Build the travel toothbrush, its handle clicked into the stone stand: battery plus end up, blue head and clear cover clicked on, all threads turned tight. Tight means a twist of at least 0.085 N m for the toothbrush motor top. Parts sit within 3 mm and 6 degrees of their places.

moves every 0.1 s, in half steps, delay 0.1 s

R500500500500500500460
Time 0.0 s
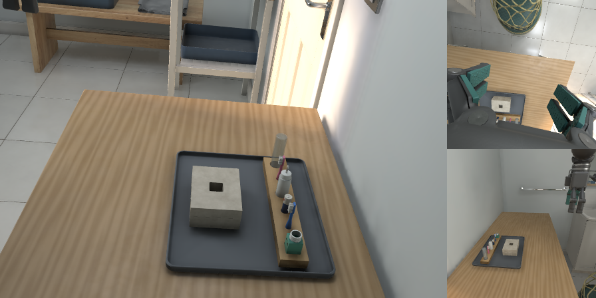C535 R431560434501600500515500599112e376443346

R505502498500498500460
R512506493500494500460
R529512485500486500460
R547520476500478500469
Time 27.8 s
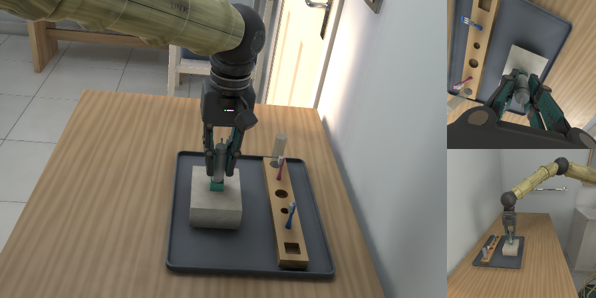C535 R510615410500600500401500489021e432516329

R499508502e502510496
hold
hold
hold
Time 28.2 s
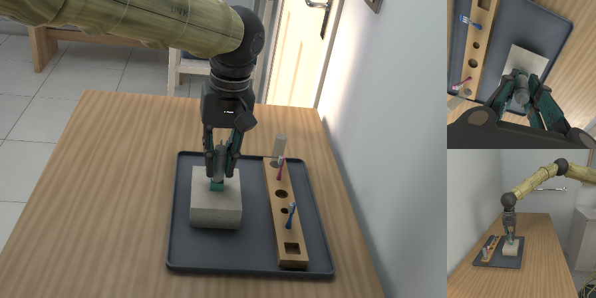C535 R510615411500600500401500489021e432517329

R500504500500522500500
R500504500500548500500
R500504500500568500500e498482514
R500504500498584499500
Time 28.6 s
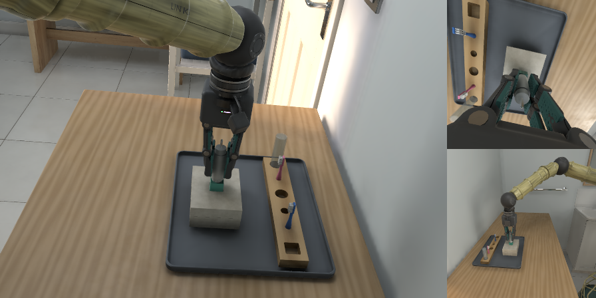C535 R510615411500600500401500512021e432515330

R498504499500598500500e494474522
R498504499499606502500
R498504499497608501500e493472532
R498504499497608501500
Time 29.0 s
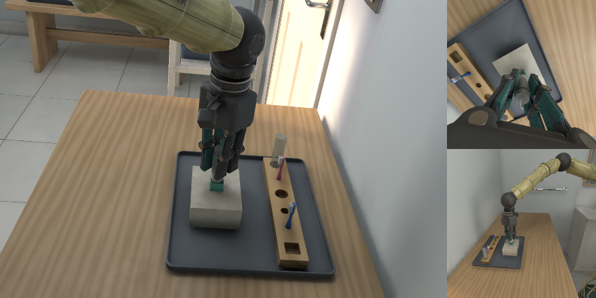C535 R510615411500600501434500575021e430510334

R498504499499608502500e492470536
R497504501497610501500
R497504501497610501500e491472542
R499504502497610501500
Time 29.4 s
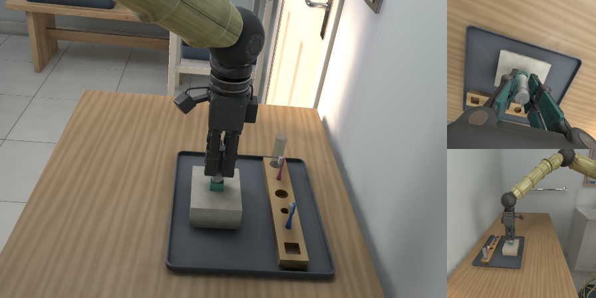C535 R510616410501600500509500600021e428502342

R500504500499610502500
R499502502499608502500e487474551
R499502502497608501500
R499502502497608501500e487478556
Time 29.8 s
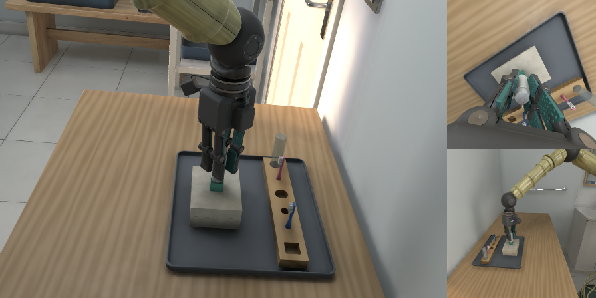C535 R510616410500600501578499562021e425496351

R499502502497608501500
R499502502499608502500
R502502501499600502500e486488558
R502502501499592502500
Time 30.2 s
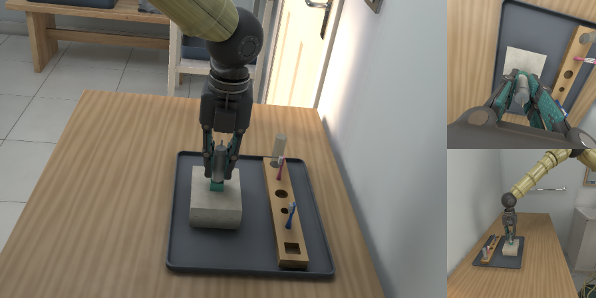C535 R509616410501600501599499487021e422491363

R502502501499578502500
R502502501497564501500e492498536
R502502501497548501500
R502502501500534500500
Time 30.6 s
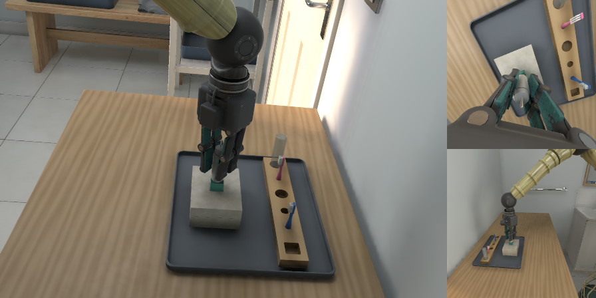C535 R509616410500600500578500438021e419489373

R502502501500518500500
R502502501500506500500
hold
hold
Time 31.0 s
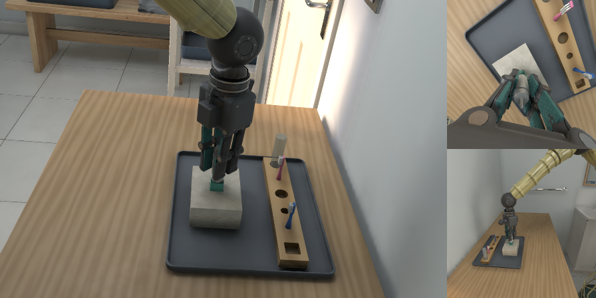C535 R509616410500600500570500428021e418489375

R500500500500500500500
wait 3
R500500500500500500512
hold
hold
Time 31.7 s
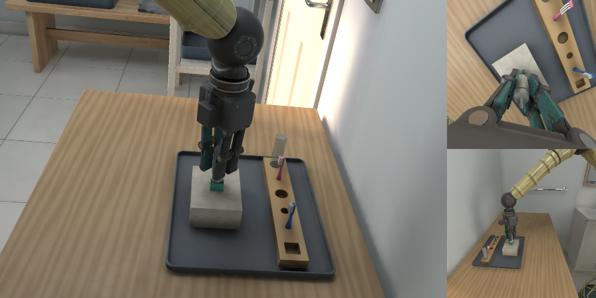C535 R509616410500600500569500428023e418489375

hold
R500500500500490500500
R502500501500468500500
R502502501500446500500
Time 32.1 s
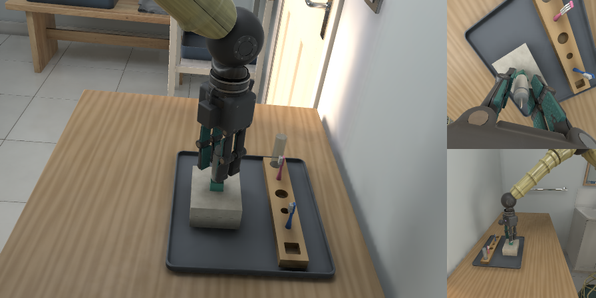C535 R509616410500600500572500430033e418489375

R500502500500426500500e514508456
R500500500500410500500
R500498500502398501500
R499500502502392501500e518520440
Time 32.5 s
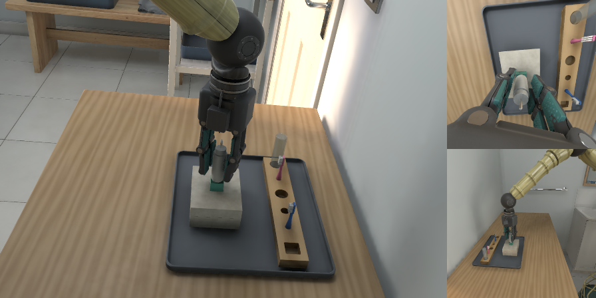C535 R510616410500600500597500476033e421491367

R500500500500390500500
R498502499500390500500e517526442
R497500501502388501500
R500500500502390501500
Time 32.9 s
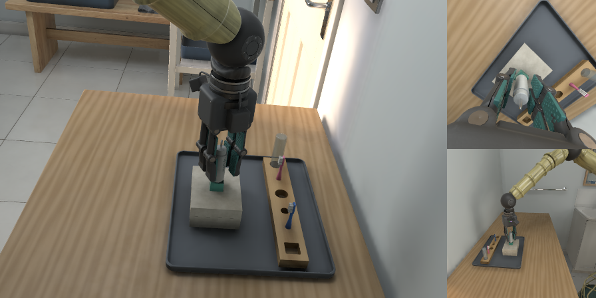C535 R509616411500600499584500554033e425495355

R500500500502390501500e514530451
R499500502500390500500
R500502500501390498500e513534455
R499502502503390499500
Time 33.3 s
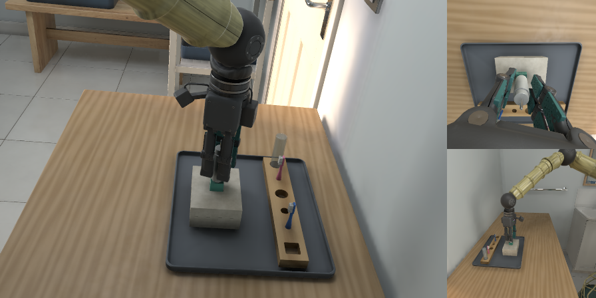C535 R510616410500600500516500599033e428501344

R498500499502390501500
R500500500500390500500e510534465
R499500502500390500500
R499502502500392500500e509536471
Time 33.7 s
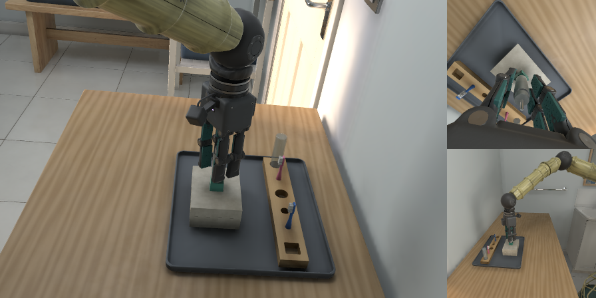C535 R510616410500600500438500578033e430509336

R500500500502400501500
R500500500502412501500
R500498500501426498500e504520482
R497500501501440498500
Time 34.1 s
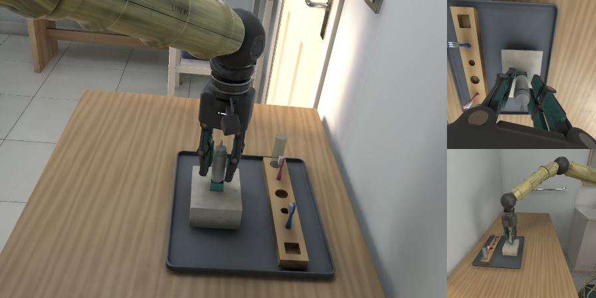C535 R510616410500600500401500515033e432515330

R499500502500456500500
R500500500500472500486
R499500502500484500500
R500500500500492500500
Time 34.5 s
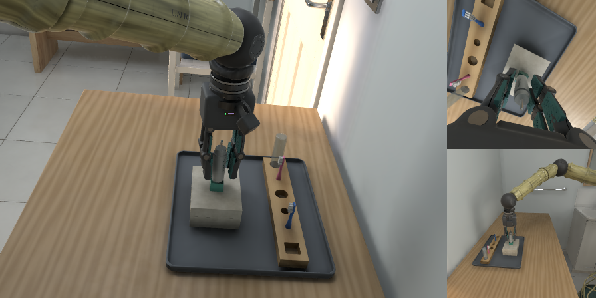C535 R510616410500600500402500480032e432518328

R500500500500498500496
hold
hold
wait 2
R500500500500522500500
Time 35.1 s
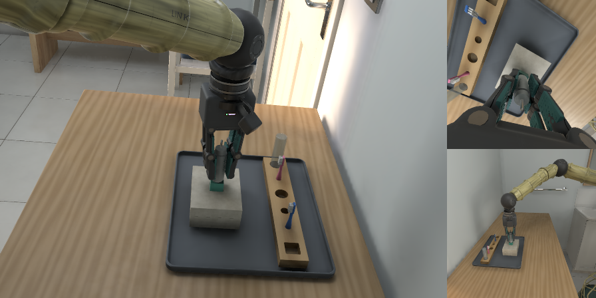C535 R510616410500600500403500477021e432518328

R500500500500544500500e499492506
R500500500500564500500
R500500500500580500500e497480516
R500500500497592501500
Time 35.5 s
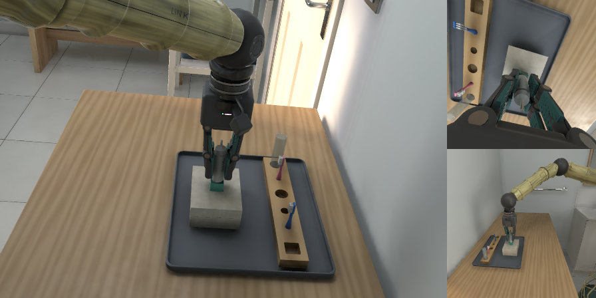C535 R510616410500600501400500506021e432516329

R500500500497598501500e494472526
R500500500498600499500
R498500499500602500500e492468527
R498500499500604500500e493470530
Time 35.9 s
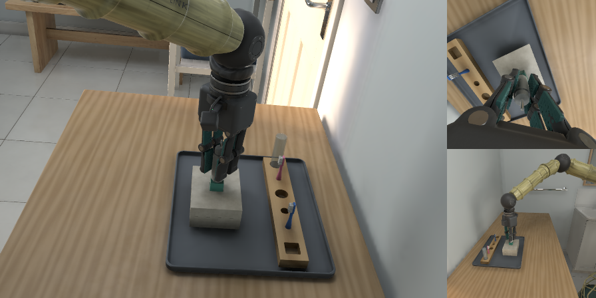C535 R510616411500600500429500570021e430510335

R500500500497602501500
R499498502497602501500e491472538
R500498500497602501500
R500498500500602500500
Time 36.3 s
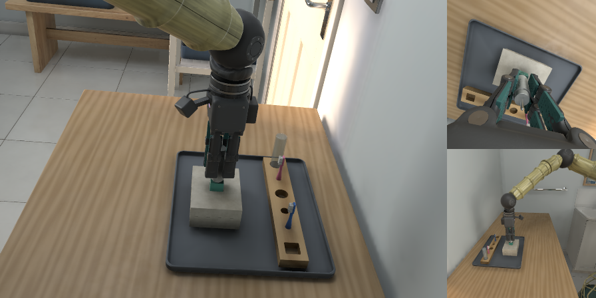C535 R510616410500600500498500600021e428504342

R500498500500602500500e487470540
R500498500498602499500
R500498500498602499500e487474547
R500498500498602499500
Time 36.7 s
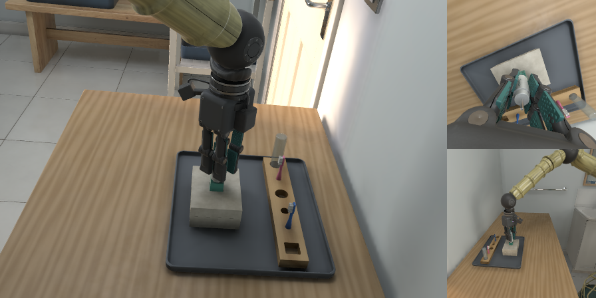C535 R510617410500600501568500574021e426497351

R500498500499602502500
R500498500499604502500e487480551
R500498500498600499500
R500498500498594499500e485484550
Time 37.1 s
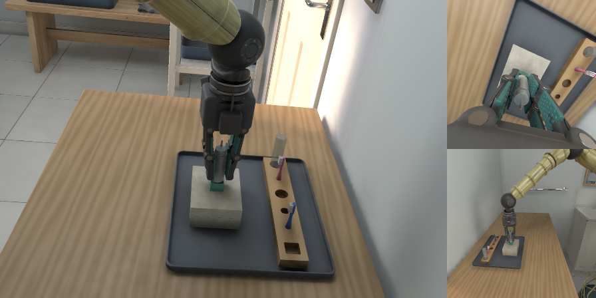C535 R509617410500600501600500505021e423493361

R502498501498586499500
R502498501498572499500
R502498501498560499500
R502496501498546499500e491496523
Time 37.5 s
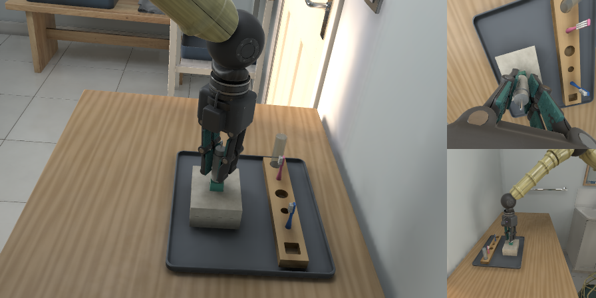C535 R509617411500600500583500444021e420490372

R503496499500532500500
R503496499501516498500
hold
hold
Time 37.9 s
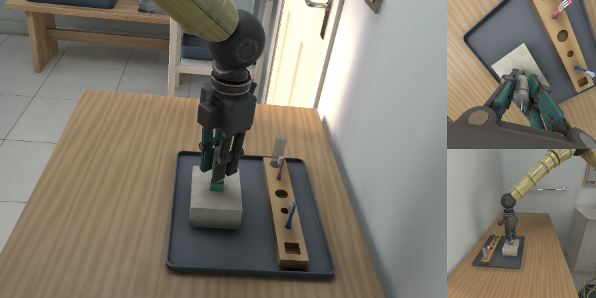C535 R509617411500600500566501425021e419490375

hold
R500500500500500500500
hold
hold
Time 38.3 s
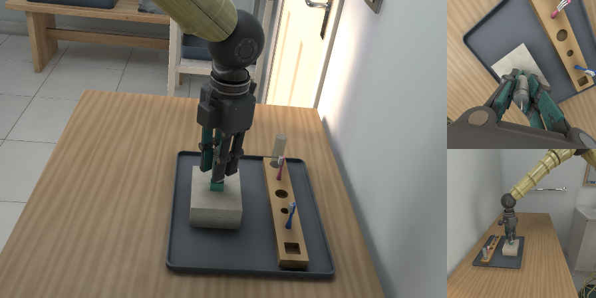C535 R509617411500600500565501424021e419490375

hold
R500500500500500500500
hold
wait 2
R500500500500500500512
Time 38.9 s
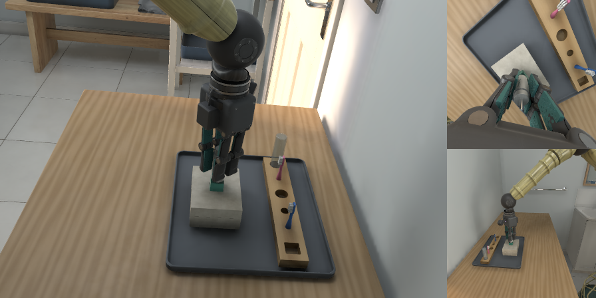C535 R509617411500600500565500424021e419490375

hold
hold
hold
R500498500500494500500
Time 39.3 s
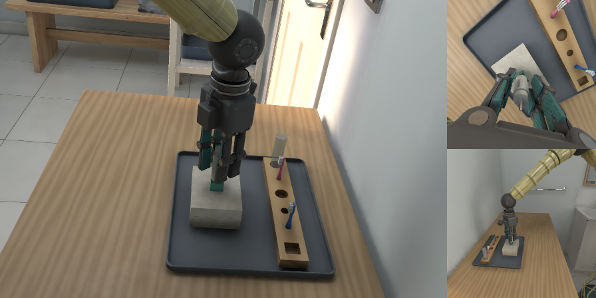C535 R509617411500600500565500424033e419490375

R500498500500474500500
R500498500500452500500
R500498500500430500500
R500498500501416498500e514508451
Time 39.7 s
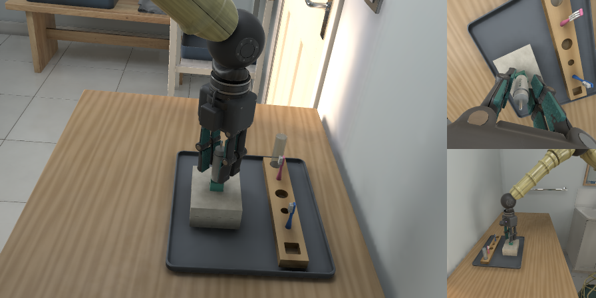C535 R509617411500600500582500443033e419490373

R500500500501404498500
R500500500500398500500e517518442
R499500502500394500500
R500500500502394501500
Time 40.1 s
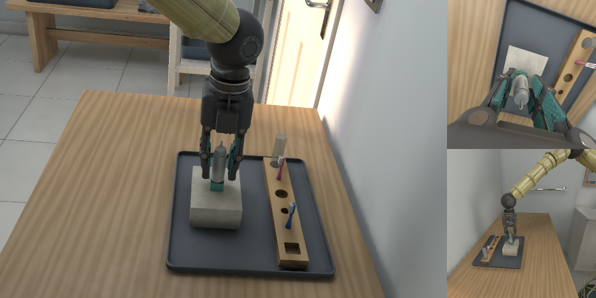C535 R510616411500600500599500513033e423493362

R498502499502394501500e518526444
R500500500500392500500
R500500500500392500500e515530450
R499500502500394500500
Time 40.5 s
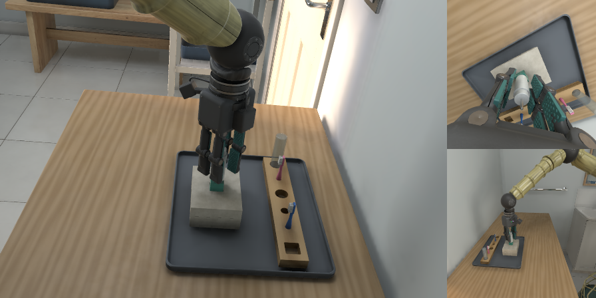C535 R510616411500600500559500581033e426498350

R499502502502394501500
R500500500502392501500e512534457
R499500502500394500500
R498500499501394498500e509532462
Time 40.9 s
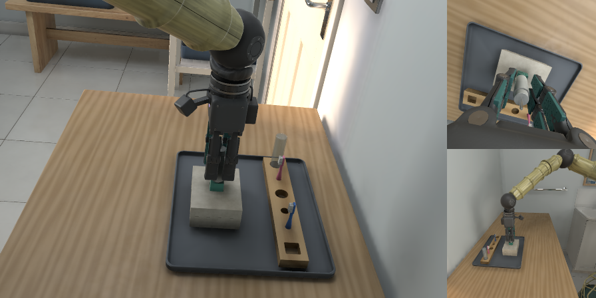C535 R510616410500600500483500599033e429505341

R497500501502392501500
R500500500502396501500e508534469
R500500500500402500500
R499500502500412500500e506526478
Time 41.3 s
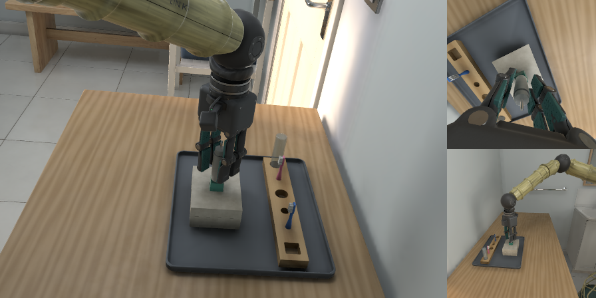C535 R510616410500600500418500557033e431512334

R498500504500424500500
R500500500501440498500
R500500500500456500500
R500500500502470501485e502514490
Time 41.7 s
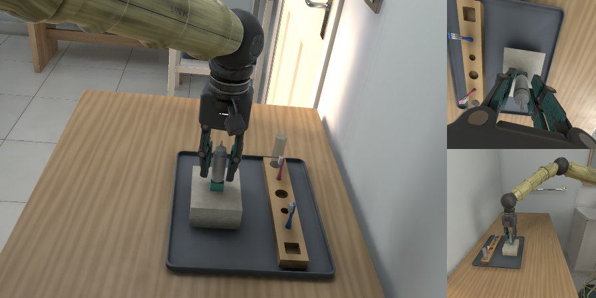C535 R510616410500600500400500508033e432516330

R499500502500482500500
R500500500500492500500
R499500502500496500500
hold
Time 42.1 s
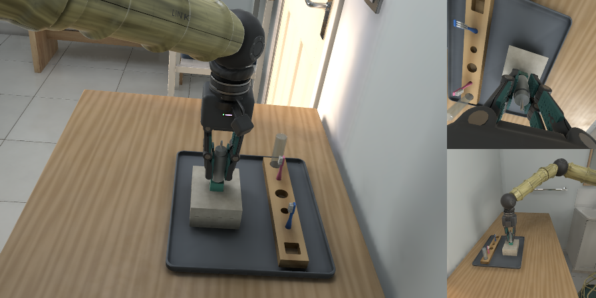C535 R510617410500600500400500496021e432517329

R499500502500500500496
hold
hold
hold
R500500500500524500500
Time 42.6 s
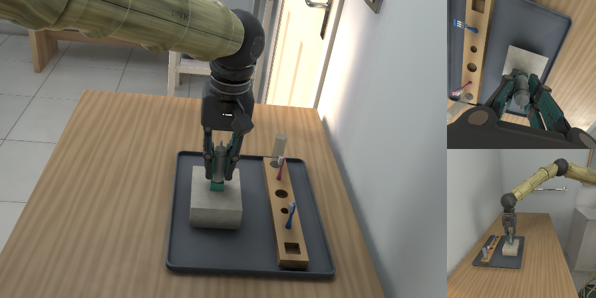C535 R510617410500600500400500496021e432518329

R500500500500548500500e497488505
R499500502500568500500
R499500502500582500500e495478515
R499500502498596499500
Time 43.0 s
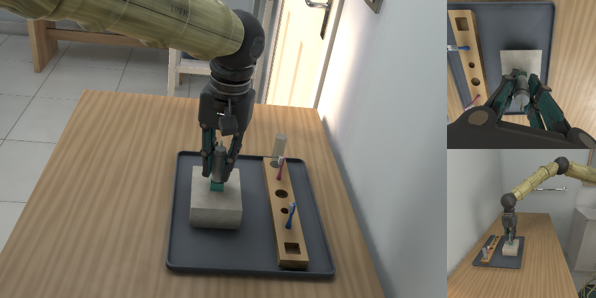C535 R510617410500600500406500535021e432515331

R500500500498604499500e492470525
R500500500499606502500
R500500500500608500500
R500500500498608499500e490468535
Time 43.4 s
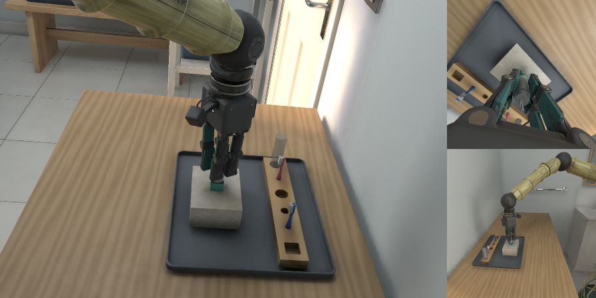C535 R510617410500600501457499591021e430509336

R499498502497608501500
R500498500499606502500
R500498500498606499500e489470541
R500498500498606499500
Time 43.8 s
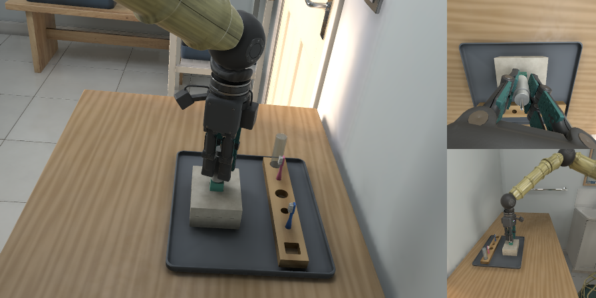C535 R510617410500600501536500593021e428502344

R500498500498608499500
R500498500498608499500e486472553
R500498500498608499500
R500498500500608500500
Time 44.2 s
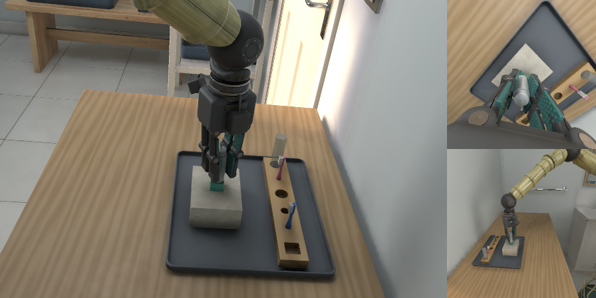C535 R509617411500600500592500538021e425496354

R500498500500608500500e484480557
R500498500497600501500
R500498500497590501500
R500498500498578499500e487490540
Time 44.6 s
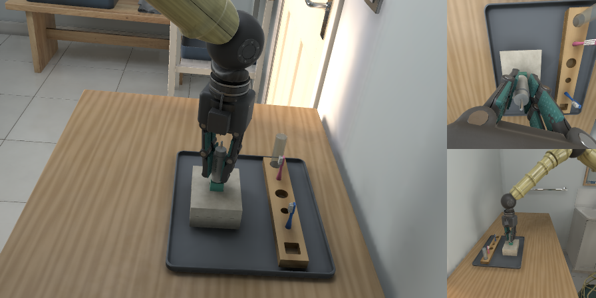C535 R509617411500600500593500463021e421492366

R500498500498564499500
R501496498500548500500
R501496498500534500500
R500496500498518499500
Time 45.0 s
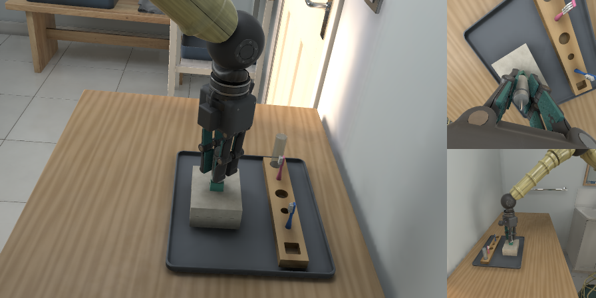C535 R509617411500600501568501427021e419490373

hold
hold
R501496498500500500512
hold
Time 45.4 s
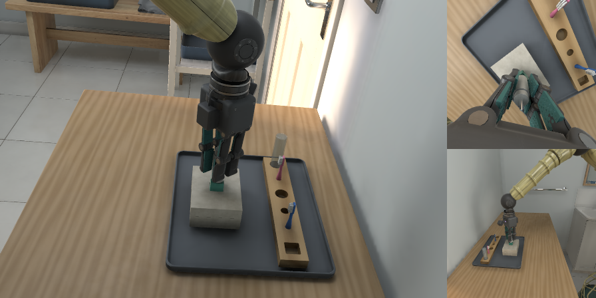C535 R509617411500600500564500423021e419490375

hold
hold
R499502502500496500500
R499502502500478500500
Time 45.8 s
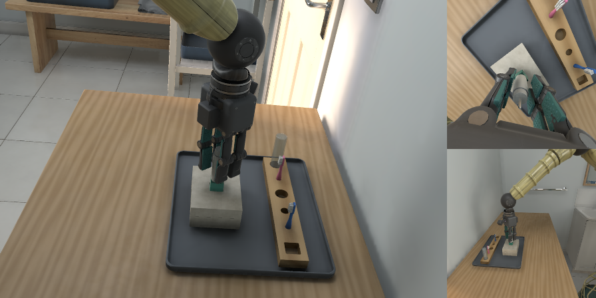C535 R510617410500600500564500424033e419490375

R500500500500456500500
R498500499500438500500
R500500500500422500500e514508451
R499500502502410501500
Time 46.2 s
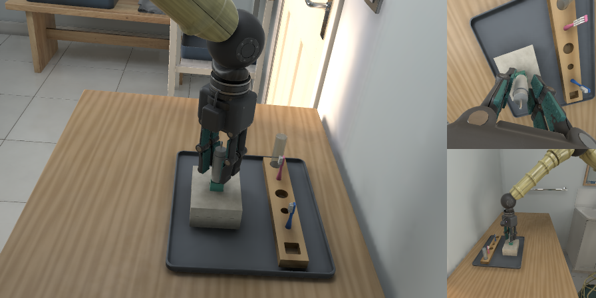C535 R509617410500600500588500452033e420491371

R500500500502402501500
R498500499500400500500e515518445
R499500502501398498500
R500502500502398501500
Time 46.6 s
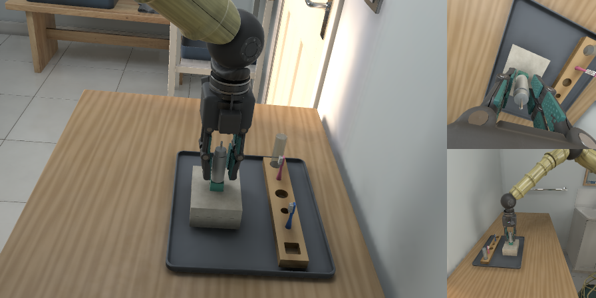C535 R509617411500600500597500523033e423494359

R500500500502400501500e514526451
R499500502502400501500
R498500499500400500500e513528455
R498500499500400500500
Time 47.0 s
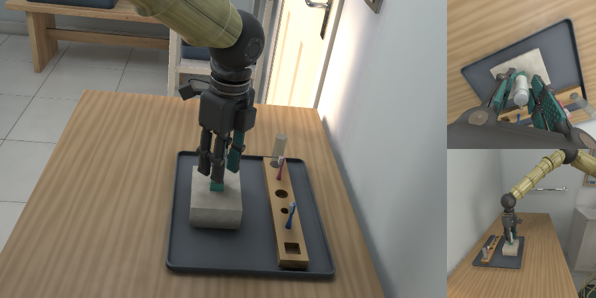C535 R510617411500600500555500584033e426499349

R500500500500400500500
R499500502502400501500e510530460
R499500502502400501500
R500502500501398498500e511534463
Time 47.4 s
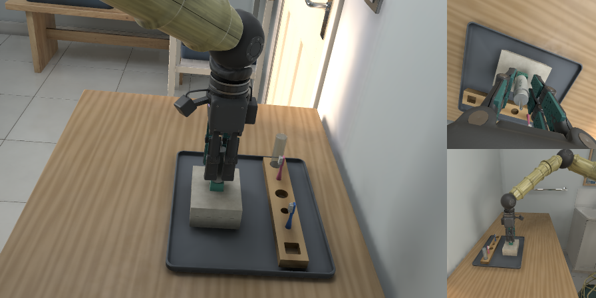C535 R509617411500600500482500598033e429505340

R500500500501400498500
R499500502500408500500
R500500500500416500500e506526478
R499500502502428501500
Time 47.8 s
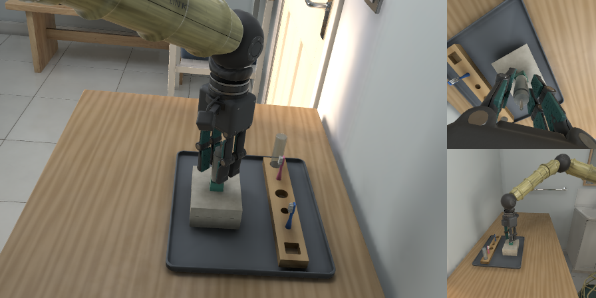C535 R510617411500600500422500562033e431511334

R498502499502442501500
R500498500500456500500
R499500502500470500486
R500500500500482500500
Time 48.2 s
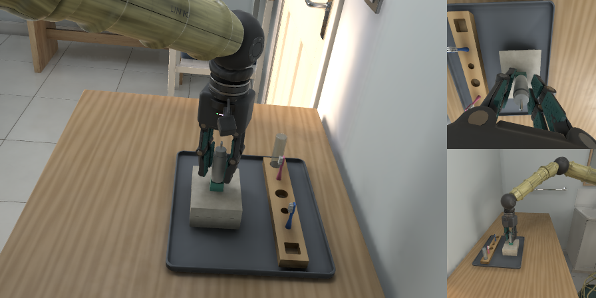C535 R509617411500600500404500527032e432515331

R501500498500492500500
R497500501500496500496
Re502506496
hold
